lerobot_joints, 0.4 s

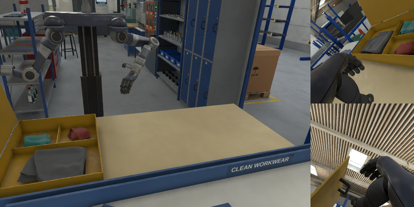R joints 73 41 17 57 118 -98 -75, 343 -601 497, 95 31 0, 0 -1 100, 58, tips 15 11 124, 21 84 125, 4 84 125, -13 82 122, -27 84 110. L joints 106 71 -126 124 77 -21 -29, 353 204 252, 24 -20 -95, -74 60 -31, 60, tips 15 -9 124, 21 -84 125, 4 -84 126, -12 -85 122, -27 -86 109. Torso joints 751. Base. Camera 1746 -30 809, -87 28 -41, 29 96 4
{"right_j1.pos": 73.2, "right_j2.pos": 40.8, "right_j3.pos": 16.6, "right_j4.pos": 56.9, "right_j5.pos": 117.9, "right_j6.pos": -97.9, "right_j7.pos": -75.2, "right_grip.pos": 61, "right_thumb_x.pos": 14.8, "right_thumb_y.pos": 10.6, "right_thumb_z.pos": 124.5, "right_index_x.pos": 21.1, "right_index_y.pos": 84.1, "right_index_z.pos": 125.5, "right_middle_x.pos": 4.2, "right_middle_y.pos": 84.0, "right_middle_z.pos": 125.3, "right_ring_x.pos": -12.7, "right_ring_y.pos": 82.0, "right_ring_z.pos": 121.9, "right_little_x.pos": -27.3, "right_little_y.pos": 83.8, "right_little_z.pos": 109.8, "left_j1.pos": 106.4, "left_j2.pos": 71.4, "left_j3.pos": -126.0, "left_j4.pos": 124.0, "left_j5.pos": 77.4, "left_j6.pos": -20.7, "left_j7.pos": -28.7, "left_grip.pos": 62, "left_thumb_x.pos": 15.0, "left_thumb_y.pos": -9.3, "left_thumb_z.pos": 124.5, "left_index_x.pos": 21.3, "left_index_y.pos": -84.3, "left_index_z.pos": 125.2, "left_middle_x.pos": 4.1, "left_middle_y.pos": -84.2, "left_middle_z.pos": 125.8, "left_ring_x.pos": -12.2, "left_ring_y.pos": -84.5, "left_ring_z.pos": 121.8, "left_little_x.pos": -27.1, "left_little_y.pos": -86.4, "left_little_z.pos": 109.2, "t1.pos": 751.2, "forward.pos": 0.0, "left.pos": 0.0, "turn_left.pos": 0.0}

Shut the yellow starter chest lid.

{"right_j1.pos": 71.7, "right_j2.pos": 43.8, "right_j3.pos": 15.9, "right_j4.pos": 52.4, "right_j5.pos": 119.0, "right_j6.pos": -99.2, "right_j7.pos": -72.5, "right_grip.pos": 43, "right_thumb_x.pos": 15.3, "right_thumb_y.pos": 20.6, "right_thumb_z.pos": 124.0, "right_index_x.pos": 21.1, "right_index_y.pos": 78.6, "right_index_z.pos": 125.5, "right_middle_x.pos": 4.2, "right_middle_y.pos": 80.0, "right_middle_z.pos": 125.3, "right_ring_x.pos": -12.7, "right_ring_y.pos": 79.6, "right_ring_z.pos": 121.9, "right_little_x.pos": -27.3, "right_little_y.pos": 81.8, "right_little_z.pos": 109.0, "left_j1.pos": 106.4, "left_j2.pos": 71.4, "left_j3.pos": -126.0, "left_j4.pos": 124.0, "left_j5.pos": 77.5, "left_j6.pos": -20.7, "left_j7.pos": -28.7, "left_grip.pos": 62, "left_thumb_x.pos": 15.0, "left_thumb_y.pos": -9.1, "left_thumb_z.pos": 124.5, "left_index_x.pos": 21.4, "left_index_y.pos": -84.5, "left_index_z.pos": 125.2, "left_middle_x.pos": 4.1, "left_middle_y.pos": -84.3, "left_middle_z.pos": 125.8, "left_ring_x.pos": -12.2, "left_ring_y.pos": -84.7, "left_ring_z.pos": 121.8, "left_little_x.pos": -27.1, "left_little_y.pos": -86.4, "left_little_z.pos": 109.2, "t1.pos": 751.2, "forward.pos": 0.0, "left.pos": 0.1, "turn_left.pos": 0.0}
